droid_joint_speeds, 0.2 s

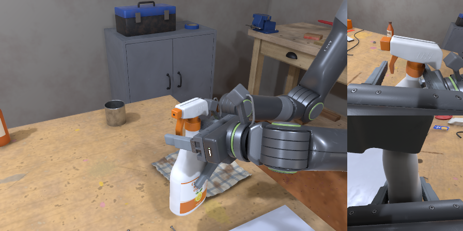R joints 21 6 87 23 -50 -19, 685 -179 937, 81 30 -51, 34 -94 0, 56. L joints 52 -14 48 61 -53 112, 694 -182 1054, 34 -90 -26, -94 -35 0, 73. Torso joints 798. Camera 943 256 1363, -40 -78 -47, -89 46 0

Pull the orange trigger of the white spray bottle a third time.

[0.00, 0.00, 0.00, 0.00, 0.00, 0.00, 0.53, 0.00, 0.00, 0.00, 0.00, 0.00, 0.00, 0.59, 0.000]
